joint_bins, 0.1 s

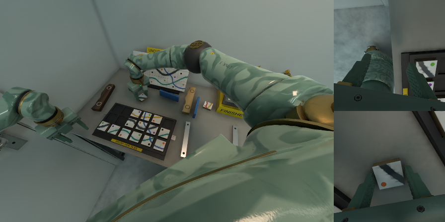R joints 88 15 -108 55 -108 82 2, 587 -134 21, 0 2 -100, -27 96 2, 53. L joints 85 41 -93 98 -128 98 51, 480 201 72, -1 0 -100, 40 -92 0, 64. Torso joints 359. Base. Head -30 55. Camera 121 -36 524, 49 -29 -82, -50 -86 0

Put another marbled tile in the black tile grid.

128 128 128 128 128 128 128 83 128 128 128 128 128 128 128 148 128 128 128 128 128 128
